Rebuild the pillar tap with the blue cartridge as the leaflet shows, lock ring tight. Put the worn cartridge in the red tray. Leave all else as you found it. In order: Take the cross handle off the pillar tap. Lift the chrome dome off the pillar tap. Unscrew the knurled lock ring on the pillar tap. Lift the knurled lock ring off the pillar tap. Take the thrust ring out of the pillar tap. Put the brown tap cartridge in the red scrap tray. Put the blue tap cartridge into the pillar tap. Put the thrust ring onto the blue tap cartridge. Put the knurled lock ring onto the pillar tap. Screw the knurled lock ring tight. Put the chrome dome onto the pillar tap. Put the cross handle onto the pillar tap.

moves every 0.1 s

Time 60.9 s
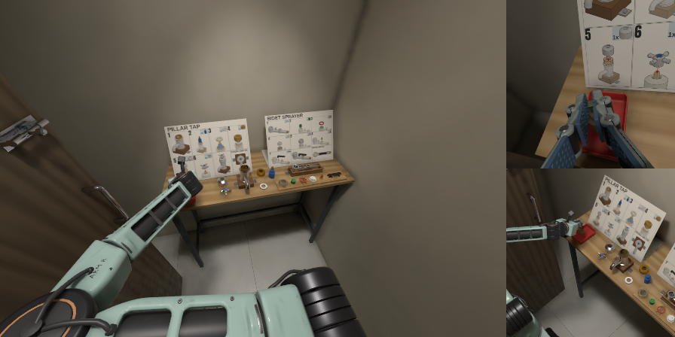C542 R420633383454559566582500557008e441571252

hold
hold
R499507507
R498515512
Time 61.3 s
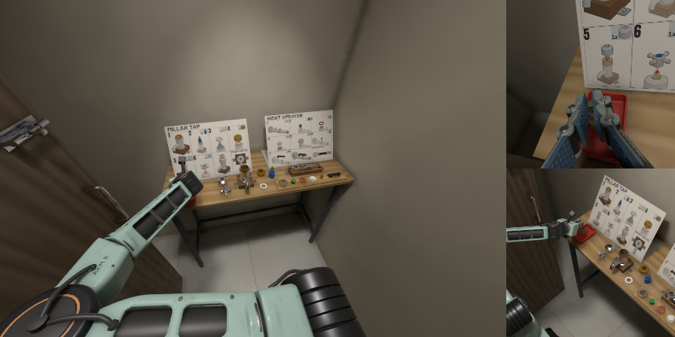C541 R420635386454559566582500557008e441572253

R498521510
R499523503
R500517499
R500511499
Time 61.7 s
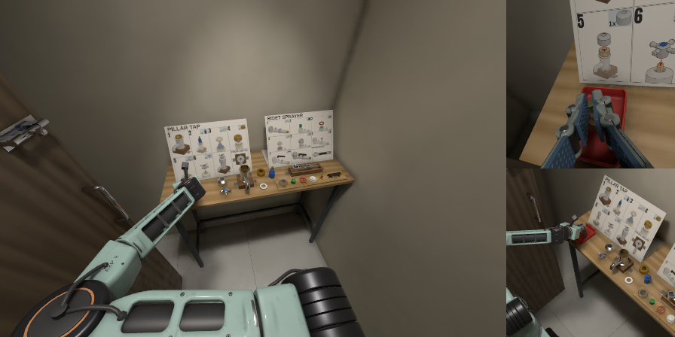C542 R419644387454559566582500557008e440579256

R500505500
hold
hold
R500501500499500500526
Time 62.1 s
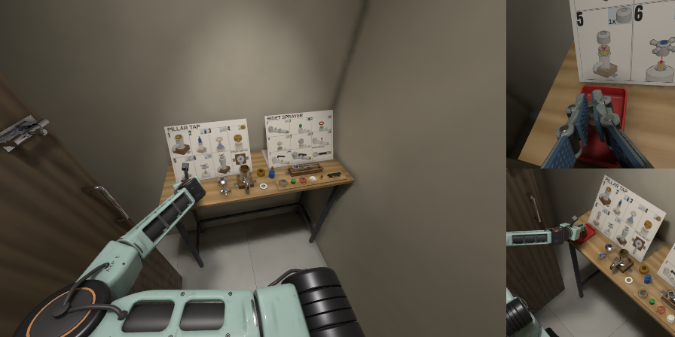C541 R419644387454559566582500557008e439580256

hold
R500500500
hold
hold
hold
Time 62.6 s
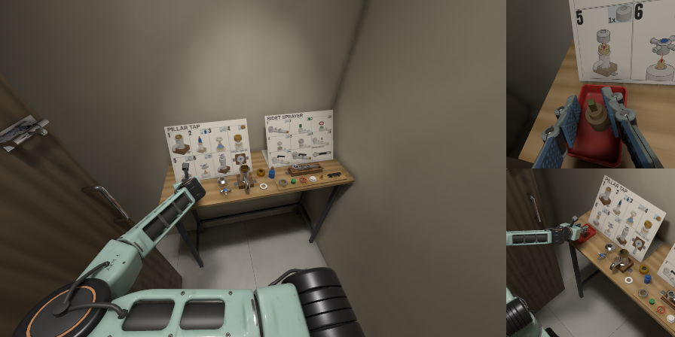C542 R419644387454559566582500557034e440579257

R503495497500499499500
R507485493499498498500
R517475492497496496500
R530471494494494492500e506468511
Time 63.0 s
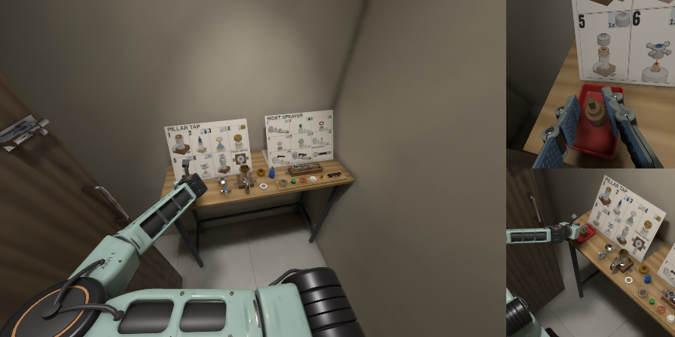C541 R423638385454562563580499560034e441572256

R540477502493493490500e507470524
R546487511492492490500e507475539
R549494517492492490500e507483547
R549497519492492490500e509489550
